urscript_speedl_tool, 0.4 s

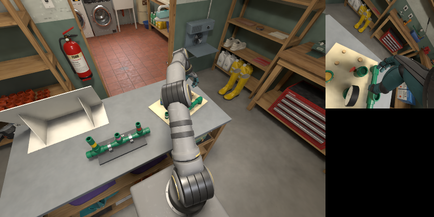R 159 535 648, -12 99 -10, 95 15 28, 46, tips 12 10 104, 20 68 105, 5 69 105. Base. Camera 1512, 0 75 66, 100 0 0

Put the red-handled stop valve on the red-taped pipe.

speedl(in_tool([0.030, 0.034, 0.072, -0.24, 0.07, -0.16]), a=5)
rq_move(108)
set_thumb([0.000, 0.000, 0.000])
set_index([0.000, 0.000, 0.000])
set_middle([0.000, 0.000, 0.000])
set_base([0.000, 0.000, 0.000])
